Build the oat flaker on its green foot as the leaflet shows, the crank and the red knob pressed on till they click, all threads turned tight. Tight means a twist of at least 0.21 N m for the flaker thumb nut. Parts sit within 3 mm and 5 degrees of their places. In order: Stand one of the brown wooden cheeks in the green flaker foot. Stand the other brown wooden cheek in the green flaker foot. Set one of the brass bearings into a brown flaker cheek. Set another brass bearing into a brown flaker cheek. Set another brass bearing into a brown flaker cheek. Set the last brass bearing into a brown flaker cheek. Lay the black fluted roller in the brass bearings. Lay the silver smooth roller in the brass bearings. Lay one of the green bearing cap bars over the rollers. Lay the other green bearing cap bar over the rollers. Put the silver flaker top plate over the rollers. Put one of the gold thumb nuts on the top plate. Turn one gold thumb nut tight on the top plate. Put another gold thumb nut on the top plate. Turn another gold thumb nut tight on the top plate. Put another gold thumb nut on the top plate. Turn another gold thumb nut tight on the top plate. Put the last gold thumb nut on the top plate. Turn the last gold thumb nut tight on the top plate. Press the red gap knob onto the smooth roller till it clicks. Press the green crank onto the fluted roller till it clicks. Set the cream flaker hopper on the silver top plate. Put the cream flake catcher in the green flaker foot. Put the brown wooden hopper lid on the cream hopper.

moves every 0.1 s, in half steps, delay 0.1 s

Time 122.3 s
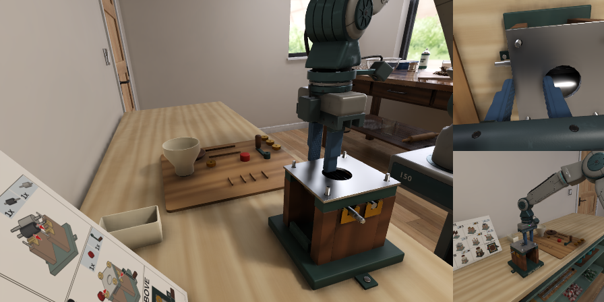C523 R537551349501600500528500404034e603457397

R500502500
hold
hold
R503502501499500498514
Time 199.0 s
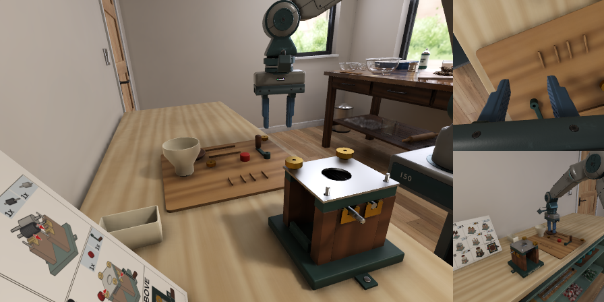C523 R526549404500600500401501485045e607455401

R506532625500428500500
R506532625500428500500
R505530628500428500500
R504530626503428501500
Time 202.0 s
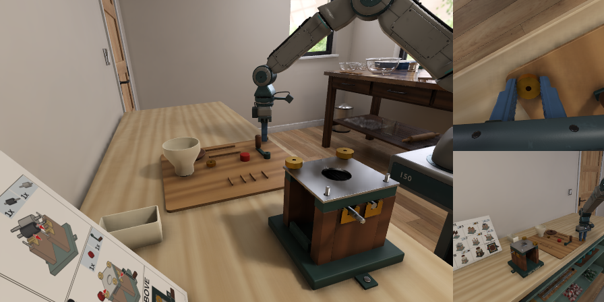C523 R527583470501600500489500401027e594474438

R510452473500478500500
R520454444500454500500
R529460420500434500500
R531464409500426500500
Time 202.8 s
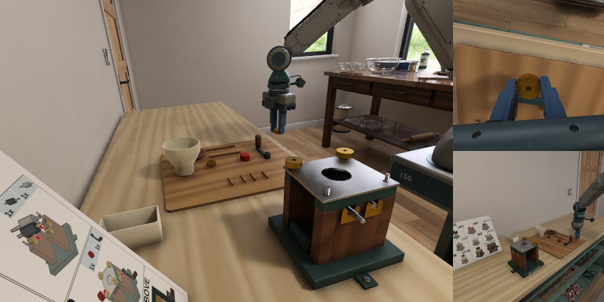C523 R537568446501600500558499419027e608460428

R531466409499422498500
R531468409499422498500
R528468411500424500500
R522468409500422500500
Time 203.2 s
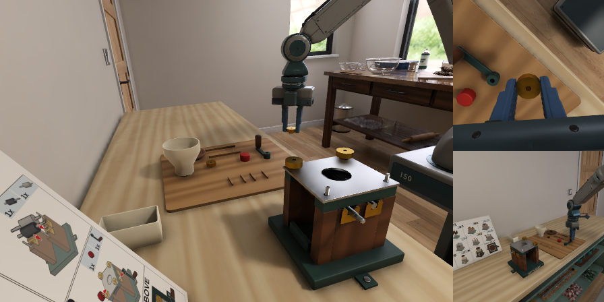C523 R544560424501600500595499470027e619452418

R513468410499422498500e523488479
R503468412499422498500e514494485
R493468415500422500500e504498488
R485468413500422500500
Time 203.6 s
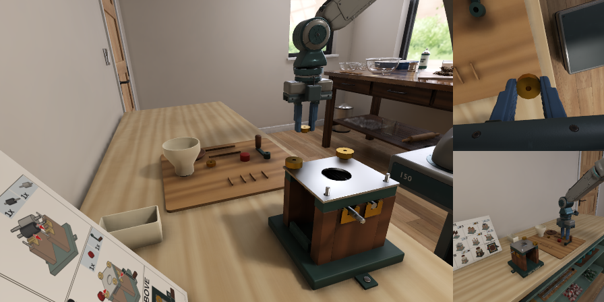C523 R546553405501600500596499526027e622450414

R479468415499424498500
R473468416499424498500
R473468416498422501500
R473468416498422501500
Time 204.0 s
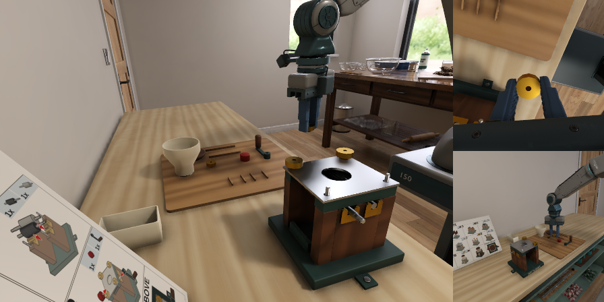C523 R542546387502600500567499574027e617452413

R473468416500422500500
R470468415500422500500
R471470413500422500500
R474474406498424501500
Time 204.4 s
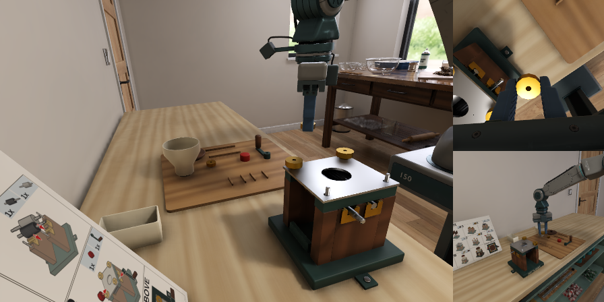C523 R536540369501600501516499599027e607457413

R476486395498424501500
R482496382500424500500
R487508375500430500500
R494518375500440500500
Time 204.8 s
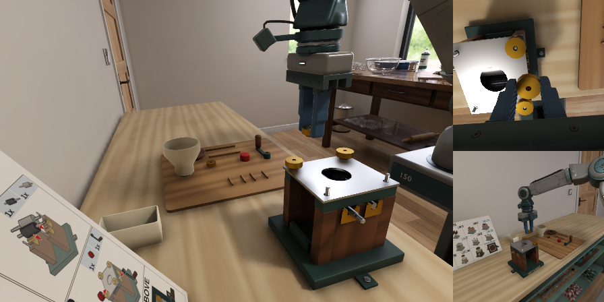C523 R532537346502600501461500592027e593465405

R500522395500454500500
R501518425498468501500
R500510458498482501500
R501504483
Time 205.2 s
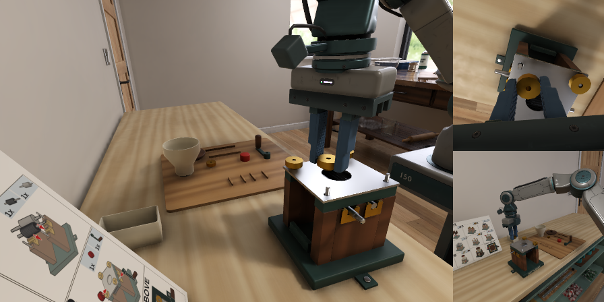C523 R532542326501600501435500576027e585472396

hold
hold
hold
hold
R497510499499490498500
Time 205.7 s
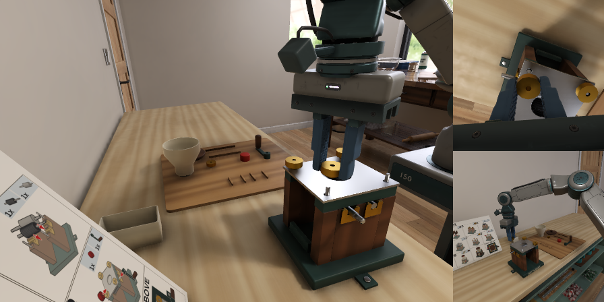C523 R532542325501600501434500575027e584472396

R497522499499480498500
R497528499500482500500
R499524498500490500500
R500520500
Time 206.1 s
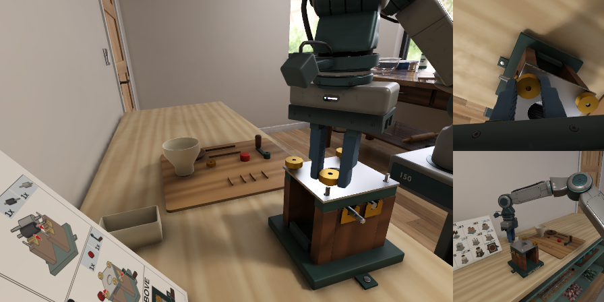C523 R532546325501600501427500568027e582474396

R500520500
R500512500
hold
hold
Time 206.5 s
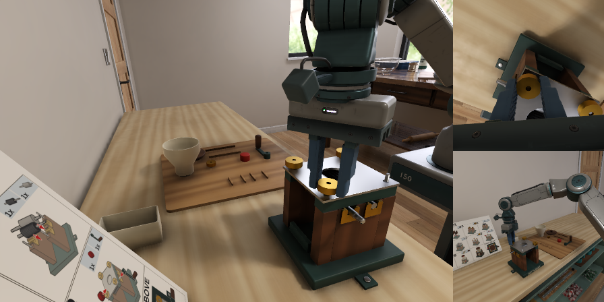C523 R531549325502600501426501567027e582475396

R500506500500536500500e503498501
R500506500500574500500
R500506500500600500500
R500506500500610500500
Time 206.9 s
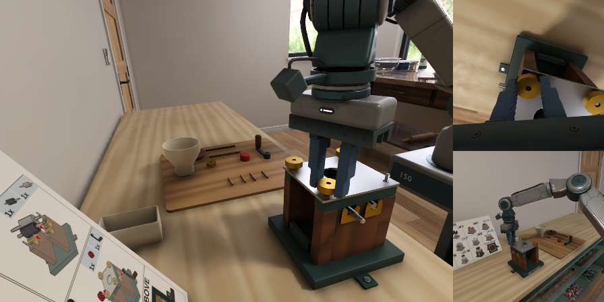C523 R531549325502600501452500588027e584473394

R501506502500616500500
R501506502500618500500
R501506502500618500500
R501506502500618500500
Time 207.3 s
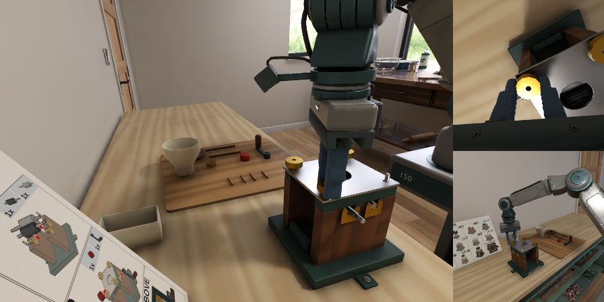C523 R531549325501600500533499595027e588469389

R503506501500618500500
R503506501500616500500
R503504501502616499500
R503504501502618499500
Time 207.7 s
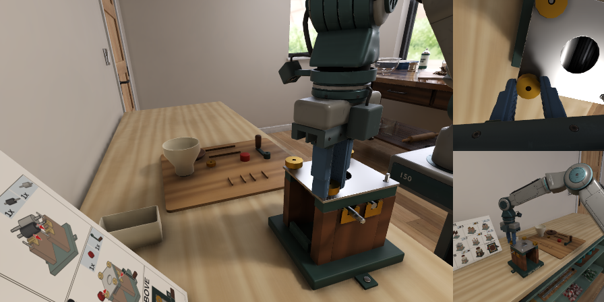C523 R531549325501600500587499548027e592467386

R503504501502618499500
R503504501502618499500e512494481
R503504501502618499500
R503504501502618499500
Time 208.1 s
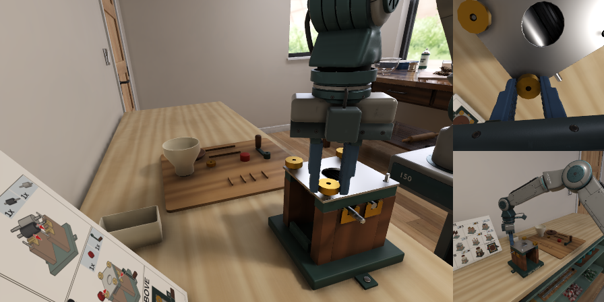C523 R531549325500600500590500457027e596464380

R503504501500618500500
R503504501500618500500
R503504501501616497500
R503504501499616498500
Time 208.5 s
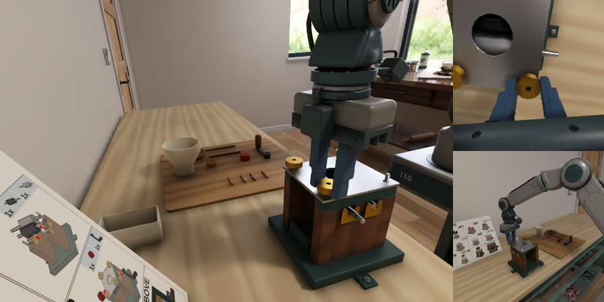C523 R531549325500600501528501404027e599464375

R503504501500618500500
R503504501500618500500
R502504499499618498500
R502504499499618498500
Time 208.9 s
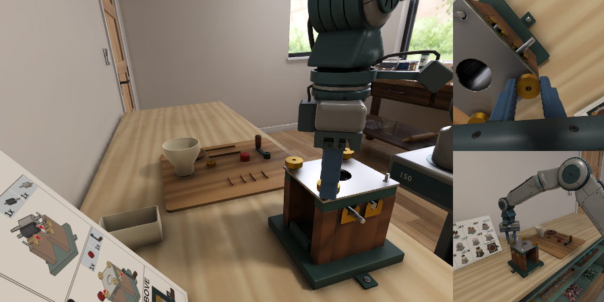C523 R531548325500600501448501415027e602463371

R502502499500618500500
R502502499500616500500
R502502499500616500500
R502502499500618500500
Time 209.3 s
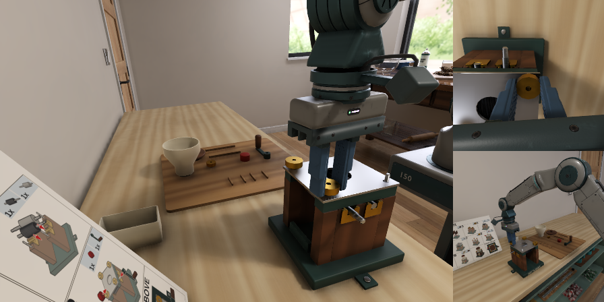C523 R531548325500600501402501482027e605463366

R502502499500618500500
R502502499500616500500
R502502499500606500500
R502502499500590500500e507502489
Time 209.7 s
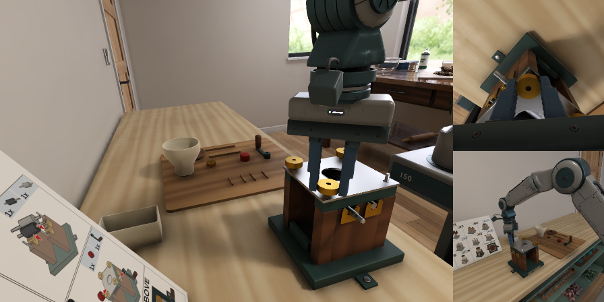C523 R531548325500600501421500561027e607464361

R500502500500554500500
R500502500500522500500
hold
hold
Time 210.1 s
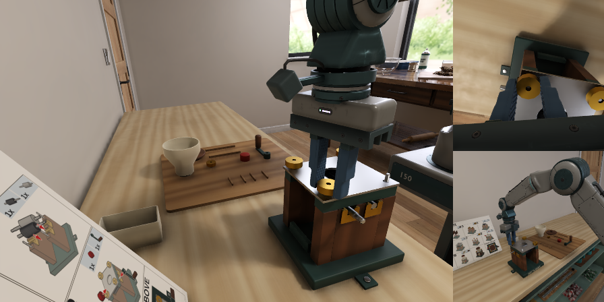C523 R531548325500600501445500584027e607464361

R500502500500462500510
R500502500500422500500
R500500500500396500500
R500498500500386500500
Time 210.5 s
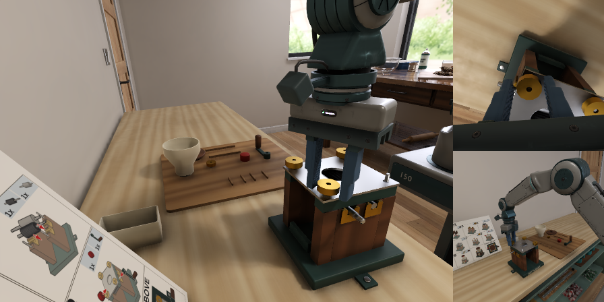C523 R531549325501600501419500559037e606464363

R500500500500380500500
R500500500500380500500
R500500500499380498500
R500500500499380498500
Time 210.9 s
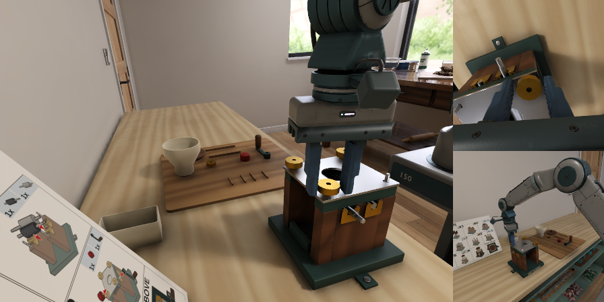C523 R531549325500600501403501477037e604463368

R500500500500378500500
R501500502500378500500
R503500501500380500500
R500500500500380500500
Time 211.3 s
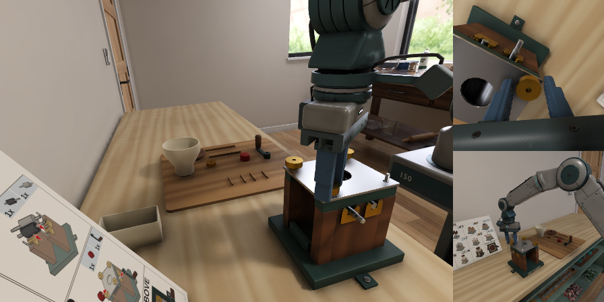C523 R532549325501600501456501410037e601463372

R500500500500380500500
R501500502499380498500e482504527
R501500502499380498500
R498500501500380500500
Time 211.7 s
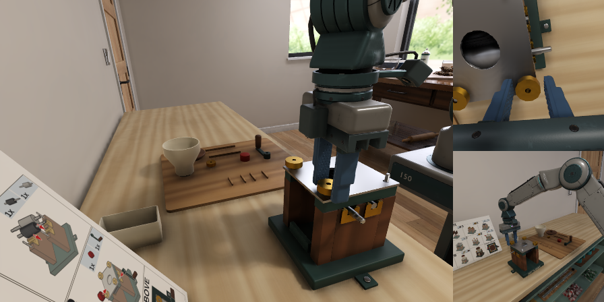C523 R532549325501600501540500408037e598464377

R500500500500380500500
R500500500500380500500
R499500503500380500500
R501500502500378500500
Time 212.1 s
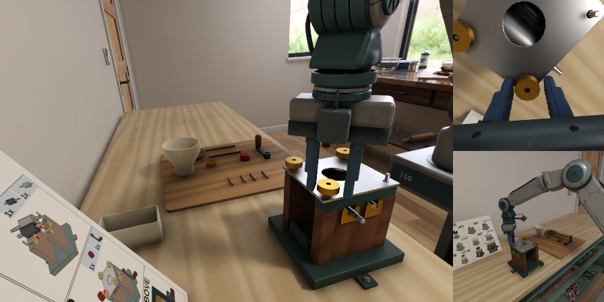C523 R532549325501600501596499472037e595465382

R500500500500378500500
R498500501500380500500e477514528
R498500501500380500500
R500500500500382500500
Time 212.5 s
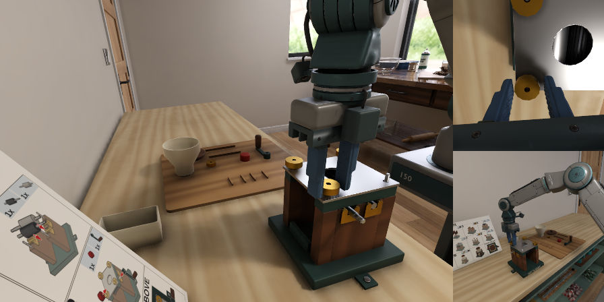C523 R532549325501600501583499556037e590468387

R499500498500390500500
R499500498500406500500
R500500500499444498500
R501500502499480498500
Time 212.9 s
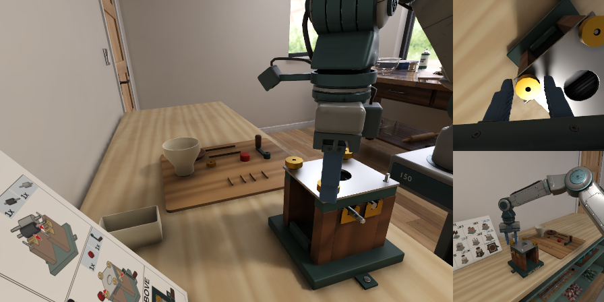C523 R531549325501600501524499597037e587470391

hold
hold
R500500500501538502463
R500500500501578502500
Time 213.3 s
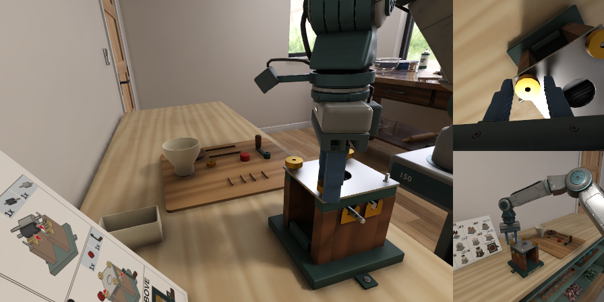C523 R531549325502600501523499597037e588470390

R503500501500604500500
R503500501500614500500
R503500501500620500500
R503500501500620500500
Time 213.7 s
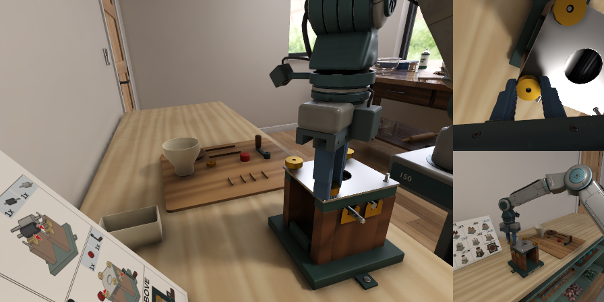C523 R531549325501600501583499555027e592467385

R503500501500620500500
R503500501500622500500
R503500501500622500500e515492482
R503500501500620500500
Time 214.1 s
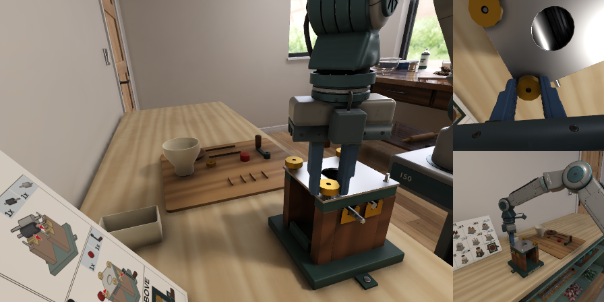C523 R531549325501600500596499471027e595465381

R503500501500620500500
R503500501500620500500
R503500501500620500500
R503500501500622500500
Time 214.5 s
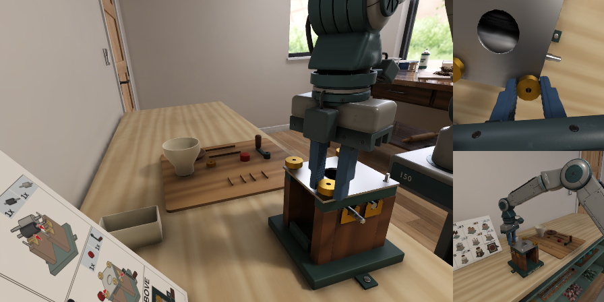C523 R531549325501600500540500408027e599464376

R502500499500622500500
R502500499500620500500
R502500499500620500500
R502500499500620500500
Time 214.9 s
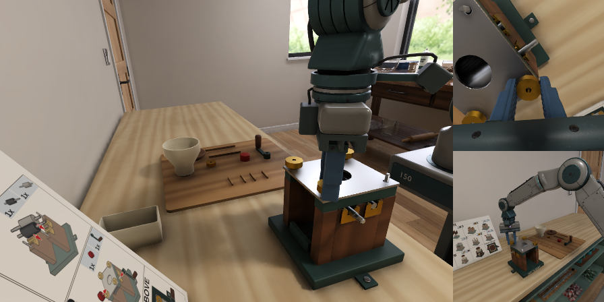C523 R531549325500600501455501411027e602463371

R502500499500620500500
R502500499500620500500
R502500499500620500500
R502500499500620500500
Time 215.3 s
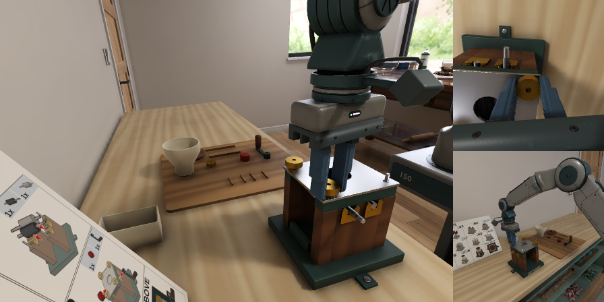C523 R531549325500600501403501477027e604463366

R500500500500622500500
R500500500500620500500
R501500502500610500500e508502486
R501498502500592500500
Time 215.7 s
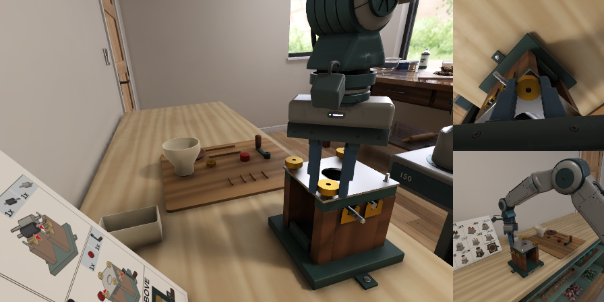C523 R531549325500600501420500559027e607464362

R501498502500556500500
R502498499500522500500
hold
hold
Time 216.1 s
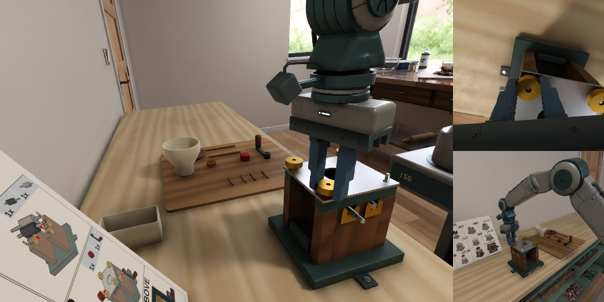C523 R531549325500600501445500583027e607464361

R502498499500460500510
R502498499500422500500
R503498501500396500500
R501500502500384500500
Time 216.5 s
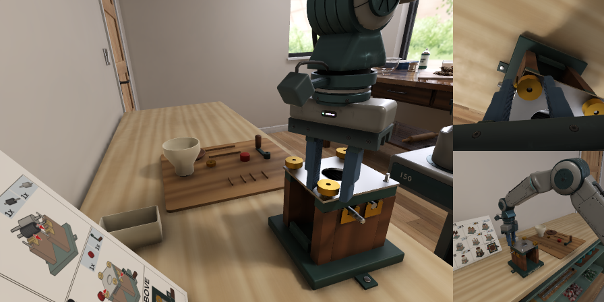C523 R531549324500600501419500559037e606464363

R498502501500380500500
R500502500500380500500
R500500500500380500500
R501498502500378500500
